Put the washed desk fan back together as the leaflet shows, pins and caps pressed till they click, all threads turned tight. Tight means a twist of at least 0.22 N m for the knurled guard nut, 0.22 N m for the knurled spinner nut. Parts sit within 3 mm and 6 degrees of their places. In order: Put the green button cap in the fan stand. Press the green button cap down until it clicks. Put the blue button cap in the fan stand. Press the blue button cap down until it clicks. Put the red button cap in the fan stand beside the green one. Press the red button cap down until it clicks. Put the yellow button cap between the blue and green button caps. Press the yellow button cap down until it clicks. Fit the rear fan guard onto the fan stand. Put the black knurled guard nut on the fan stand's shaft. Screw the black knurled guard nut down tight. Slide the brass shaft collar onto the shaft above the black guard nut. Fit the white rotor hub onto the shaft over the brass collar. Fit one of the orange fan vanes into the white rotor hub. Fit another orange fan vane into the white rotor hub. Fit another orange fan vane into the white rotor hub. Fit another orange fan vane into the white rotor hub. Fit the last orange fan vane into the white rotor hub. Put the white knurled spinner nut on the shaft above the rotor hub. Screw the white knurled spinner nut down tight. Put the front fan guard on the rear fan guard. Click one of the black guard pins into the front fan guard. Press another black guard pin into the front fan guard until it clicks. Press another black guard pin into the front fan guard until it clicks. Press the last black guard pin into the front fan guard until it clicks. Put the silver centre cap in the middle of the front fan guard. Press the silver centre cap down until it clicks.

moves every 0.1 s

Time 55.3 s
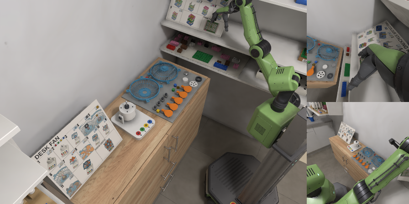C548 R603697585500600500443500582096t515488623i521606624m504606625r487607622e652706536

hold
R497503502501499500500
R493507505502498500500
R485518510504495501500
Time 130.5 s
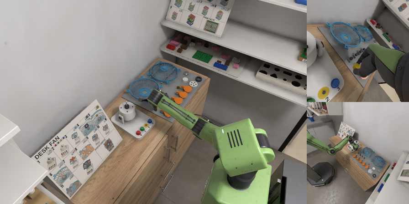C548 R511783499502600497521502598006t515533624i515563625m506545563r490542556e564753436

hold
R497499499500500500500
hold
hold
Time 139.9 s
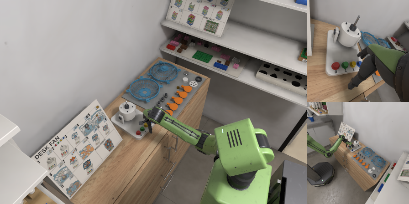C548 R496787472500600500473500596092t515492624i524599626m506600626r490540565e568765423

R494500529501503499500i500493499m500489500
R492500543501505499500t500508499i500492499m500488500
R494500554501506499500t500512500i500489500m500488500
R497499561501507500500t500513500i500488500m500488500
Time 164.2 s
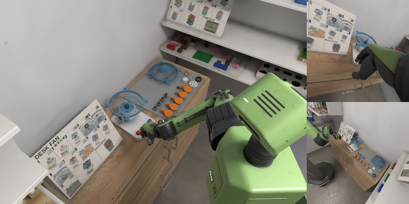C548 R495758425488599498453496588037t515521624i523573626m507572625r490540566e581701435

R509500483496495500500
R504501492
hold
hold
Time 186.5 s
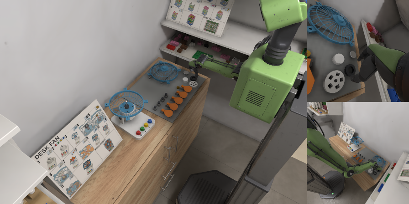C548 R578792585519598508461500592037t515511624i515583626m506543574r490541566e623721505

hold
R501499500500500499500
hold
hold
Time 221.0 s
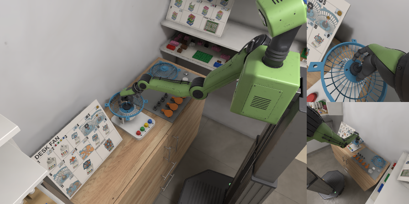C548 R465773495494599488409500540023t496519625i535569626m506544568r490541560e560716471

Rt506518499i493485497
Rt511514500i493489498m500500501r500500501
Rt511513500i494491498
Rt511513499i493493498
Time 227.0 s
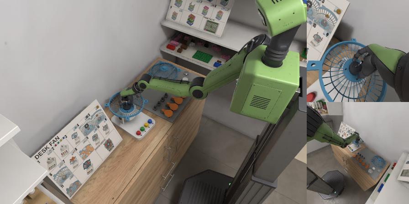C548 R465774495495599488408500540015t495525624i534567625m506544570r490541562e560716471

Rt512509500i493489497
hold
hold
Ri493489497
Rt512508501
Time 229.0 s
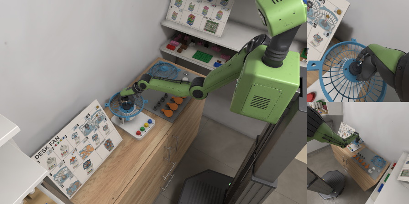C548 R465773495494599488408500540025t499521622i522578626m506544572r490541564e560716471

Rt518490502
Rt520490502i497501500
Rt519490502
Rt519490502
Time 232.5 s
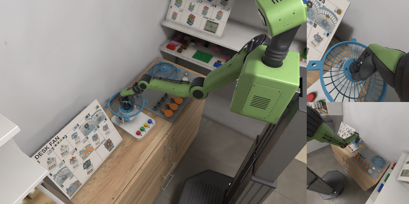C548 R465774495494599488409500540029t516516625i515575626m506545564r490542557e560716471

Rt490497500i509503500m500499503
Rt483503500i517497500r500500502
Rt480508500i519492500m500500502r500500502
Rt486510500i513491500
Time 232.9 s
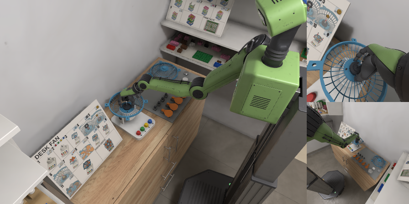C548 R465774495494599487408500540030t502515625i532574626m506544567r490542560e560716471

Rt494513499i503489499m500500502
Rt502517499i495486498r500500501
Rt508519499i491484496
R499503501500500500500t511515500i493490497
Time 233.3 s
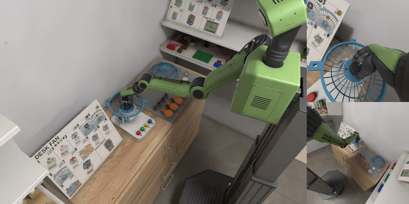C548 R465773495494599487409500540018t499520626i534563625m506544569r490542561e560716471

Rt510514499i492492497
Rt511513499i493494498m500500501
Rt513513498i492495498r500500501
Rt515513498i491495498
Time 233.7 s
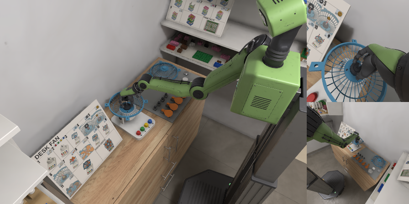C548 R465773494494599487408499540018t501520625i529562624m506544569r490542561e560716471

Rt516514497i490495498
Rt516515497i490494498
Rt514515496i491492497
Rt512515497
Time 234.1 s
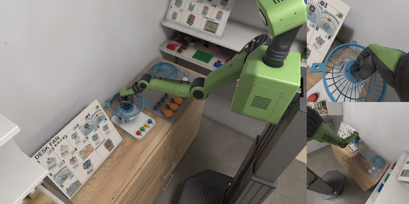C548 R465772494493599487408499540018t512523624i521567625m506544569r490542562e560716471

Rt505493501i495508501
Rt505491501i496511501
Rt504490501i497512501
Rt496491500i504507500
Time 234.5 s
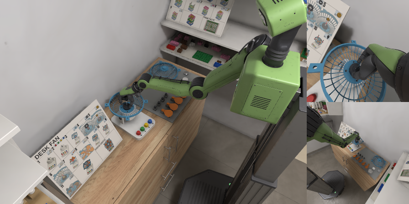C548 R464772495494599488408499540023t516521624i514574626m506544570r490542562e560716471

Rt486494501i514500500
Rt478499501i521494500
Rt477502500i519492500
Rt483505498i508490499
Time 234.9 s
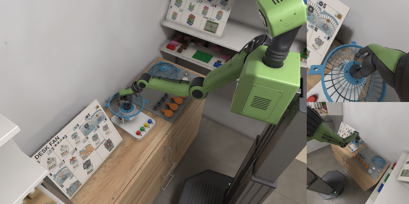C548 R464771494494599487409499540024t507520627i531575626m506544570r490542562e559715471

Rt495511498i498487498
Rt503515499i492484497
Rt506512499i492488497
hold
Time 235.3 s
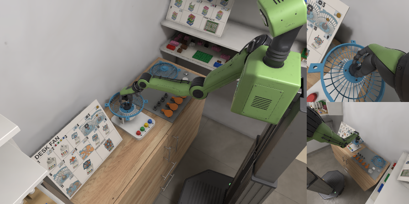C548 R465771495494599487409500541010t506525627i529556623m506544570r490542562e560716471

R500510500t503509498
Rt503508498i499501500
Rt504508498i498502500
Rt505508497i497502500
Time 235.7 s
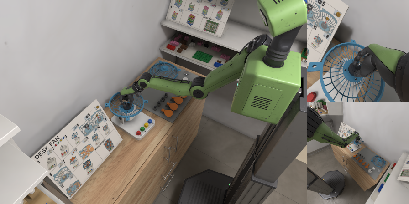C548 R465771495494599487409500541009t509526626i527555622m506544570r490542562e560716471

Rt505508497i496502500
Rt506508497
Ri497502500
Rt497492500i500517504
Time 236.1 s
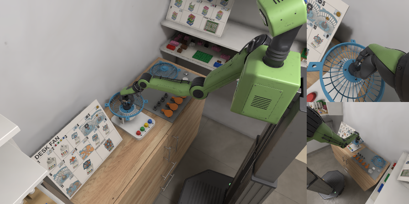C548 R465772495494599488409500540009t510526624i522556621m506544570r490542562e560716471

Rt497490500i502519504
Rt496488501i503521504
Rt495491501i504511502
Rt492494501i507502500
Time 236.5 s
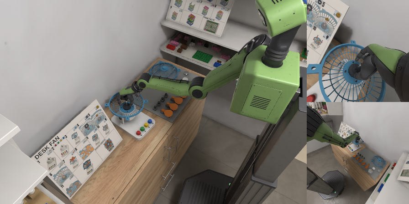C548 R464772495494599488409499540024t507521624i525576626m506544570r490542562e559716471

Rt488498500i511496500
Rt486500500i511493500
Rt488502499i506493500
Rt494506499i499490499
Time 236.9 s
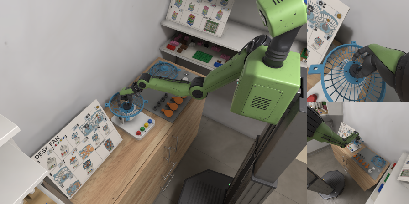C548 R464771494494599487409499541018t502524626i537569626m506544570r490542562e559716471

Rt501511499i493486498
Rt503514498i491485496
Rt505509499i494491497
Ri497497499
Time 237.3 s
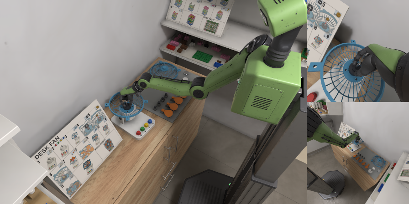C548 R466771495494599487409500541006t508528626i528554622m506544570r490542562e560716471

hold
Rt502506499i499501501
Rt502506498i498501500
Rt503506498
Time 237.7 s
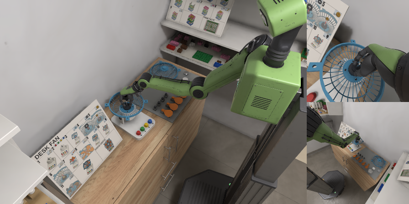C548 R465771495494599487409500541007t508527626i526555623m506544570r490542562e560716471

Ri498501499
hold
Rt504507499i499501500
Rt492493499i505515503
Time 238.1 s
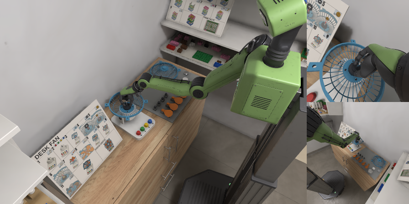C548 R465772495494599488409500540009t509527625i525556622m506544570r490542562e560716471

Rt490490499i506518503
Ri506515502
Rt491494500i505505501
Rt490497500i506499501
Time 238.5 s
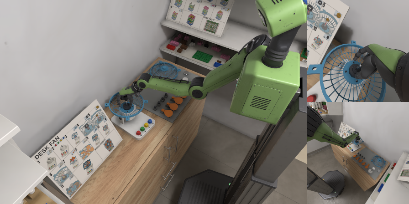C548 R464771495494599487409499540022t504522625i533574626m506544570r490542562e559716471

Rt489499499i506496500
Rt489500498i503495500
Rt493503498i499493499
Rt498509499i494488498
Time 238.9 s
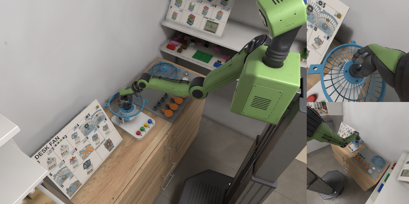C548 R464771495494599487409500541016t502525626i536567625m506544570r490542562e559716471

Rt503514499i491485497
Rt506510500i493489498
Rt504508499i496495499
hold
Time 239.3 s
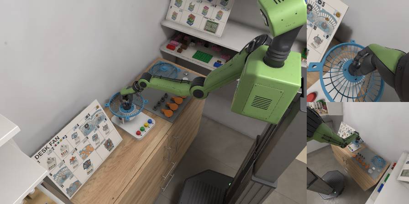C548 R465771495494599487409500541006t508528627i528554623m506544570r490542562e560716471

hold
Rt501507499i499501500
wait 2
Rt502506499i500501500
Rt502506498
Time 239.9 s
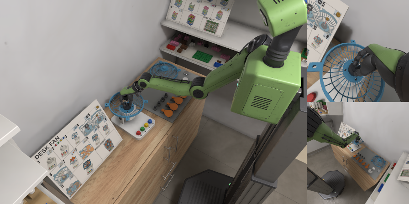C548 R465771495494599488409500541007t508528627i527555623m506544570r490542562e560716471

Rt490495498i506513503
Rt488493499i508515503
Rt487493499i507514502
Ri504506500
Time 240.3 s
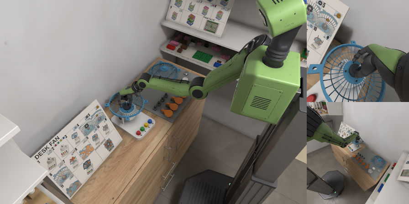C548 R464771495494599487409499540017t503524626i533568626m506544570r490542562e559716471

Rt490497498i503501500
Rt490498498i503499500
Rt490499497
Rt492501498i499496500
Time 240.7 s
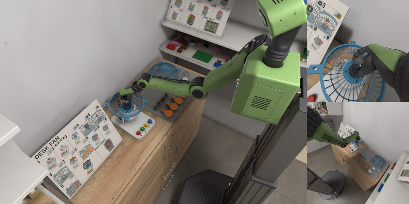C548 R464771495494599487409499541018t501524626i538570626m506544570r490542562e559716471

Rt497506499i495491499
Rt503512499i491485497
Rt505514498i492485496
Rt506508499i495493498
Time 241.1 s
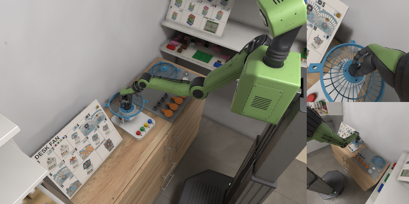C548 R465771495494599487409500541007t504528626i530556623m506544570r490542562e560716471

hold
hold
hold
hold
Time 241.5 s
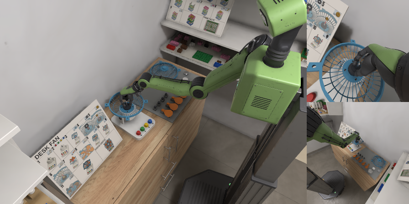C548 R465771495494599488409500541006t506528626i528554623m506544570r490542562e560716471

hold
Ri500501500
Rt503506499
hold
Rt497506499i502503501
Rt491498499i507511502
Rt487493499i509515503
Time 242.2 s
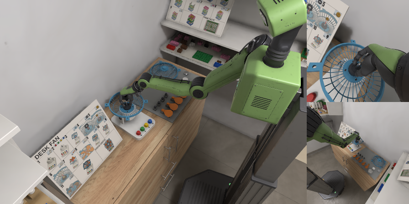C548 R465771495494599488409500540009t504527626i530559624m506544570r490542562e560716471

Rt491491499i505513502
Rt500489499i495511501
Rt509489498i486509500
Rt514489499i482507500
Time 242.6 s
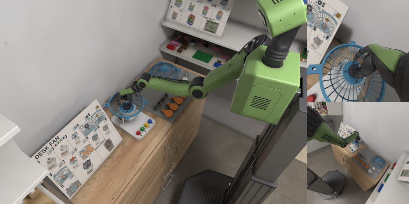C548 R464771495494599488409499540021t502522626i532574626m506544570r490542562e559716471

Rt499500500i502499500
Rt502496501i501500500m500500502r500499502
Rt506493500i496502500m500500504r500499504
Rt510490499m500500504
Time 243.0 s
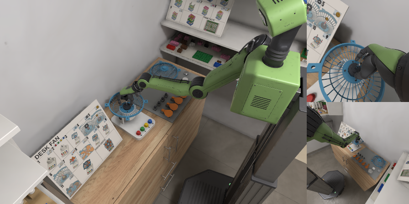C548 R465772496494599488409499540023t506522624i523578626m506544572r490541564e560716472

Rt511489500r500499502
Rt509489500i496501499
Rt507491500
R503501496t501498500
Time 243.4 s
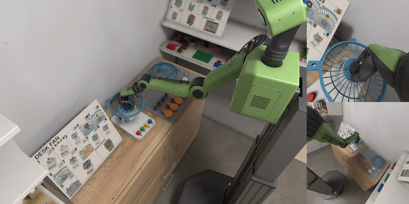C548 R465774495495599487408500540036t517511624i516580626m506544574r490540566e560716471

R508501495t498502501
R512501502500502500500t497504500
R515501510500504500500t498503500
R519501511500504500500i500496500
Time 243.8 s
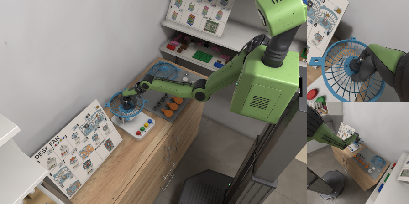C548 R469774496494599487409500542036t516513624i515585625m506544574r490540566e564719470

R519501507500503500500i500494500
R504502510500503499500i500492500
R483503515500502499500i500492500
R468503516t496498501
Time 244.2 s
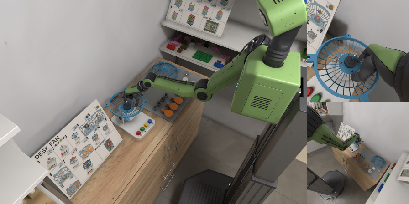C548 R472773499493599487411500546032t517514624i515579625m506544574r490540566e564719473

R465502511i500500501
R483500499500499500500t500501500i500504500
R502501487500497500500i500510501
R505503479500496500500t507505500i500510501
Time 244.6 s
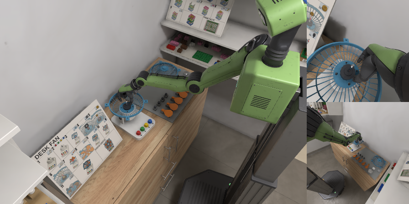C548 R463773502494599488411500545033t509513624i515577625m506544574r490540566e557712475

R501502476500495500500t508502500i500507500
R505501479t510503500i500504500
R512501485499499500500t512503501i500499500
R517501495499502500500t517500502i500497500
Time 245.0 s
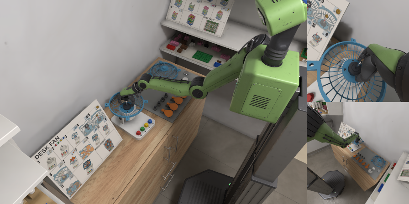C548 R466773496494599488408499540029t505520622i515583625m506544574r490540566e561717471

R518502503499504500500t517495502
R520502508500505500500t506496501
R520501508t497497500i500494500
R504501512500503499500t495498500i501491500
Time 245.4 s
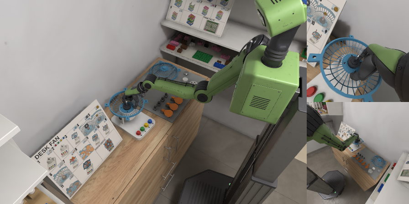C548 R472773497493599488410499544034t521516624i514586625m506544574r490540566e568722470

R485502517500503499500t493497500i501490500
R469503516t493498500
R466502511500500500500t495499500i500501500
R483500498500498500500t499500500
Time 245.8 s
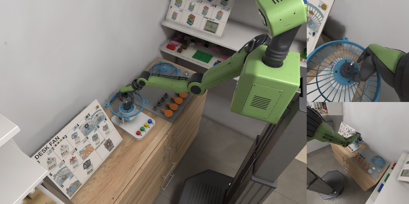C548 R463774503493599488411500546032t511511624i516572624m506544574r490540566e556711476

R502502487500497500500t503503500i499509501
R506503479499496500500t507505500i499509501
R502503476499496500500t509502501
R503502481499497500500i500503500
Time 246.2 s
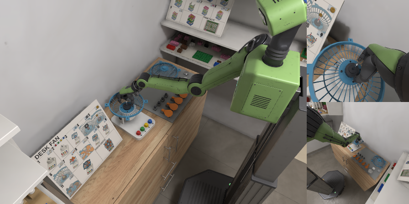C548 R464774498494599488409499542036t505512623i515582626m506544574r490540566e558714473

R505501488t512503501i501500500
R505501491t517501501i500498500
Rt519499501i500497500
Rt520497502
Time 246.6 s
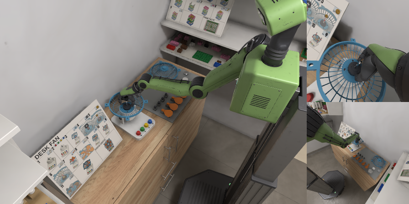C548 R465773496494599488408499540030t504518623i515582626m506544574r490540566e560716471

Rt521496502
R500502495
Rt521495501
R502502495t523492500i500502500
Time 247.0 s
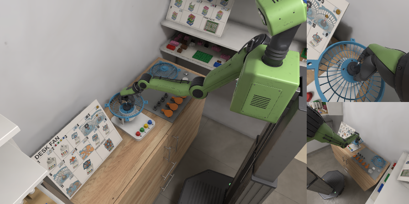C548 R465773496494599488408499540031t509516624i515580625m506544574r490540566e560716471

R503502494499500499500t524492500
Rt524491500i500502500
R500502494499501500500t522490499
R499502494t521489499
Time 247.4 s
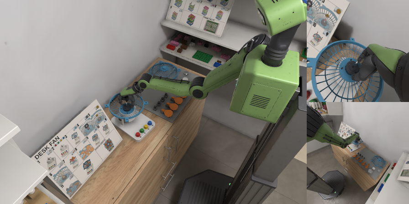C548 R465773496495599488408499539033t515515624i515582625m506544574r490540566e560716471

R499502494t520489499
hold
Rt518491499
hold
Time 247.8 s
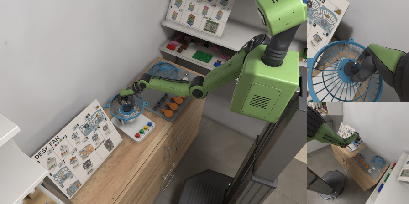C548 R465773496494599488408499539038t518511624i515582625m506544574r490540566e560716471

Rt516492499
Rt506496500i500496500
Rt498499500i500495500
Rt497500500i500495500
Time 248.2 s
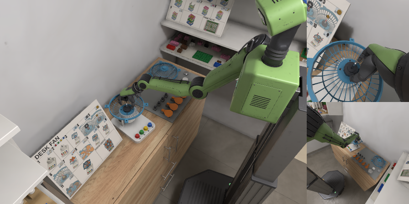C548 R465773495494599488408499539038t518510624i515580625m506544574r490540566e560716471

Rt498500500i500495500
Ri500495500
Ri500494500
Ri500495500
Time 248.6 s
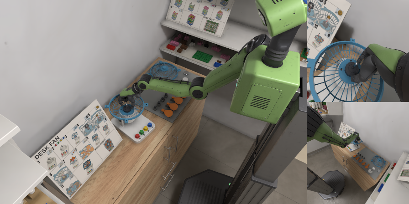C548 R465773494494599487408500540033t514511624i515573626m506544574r490540566e560716471

R501502501i500494500
Ri500494500
R501502500i500494500
Ri500494500
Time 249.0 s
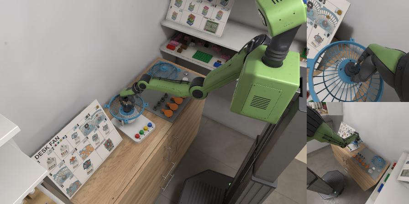C548 R465773495494599487408500540030t515511624i515567626m506544574r490540566e560716471

Ri500494500
Ri501494500
Ri501494500
Rt500503500i501497499
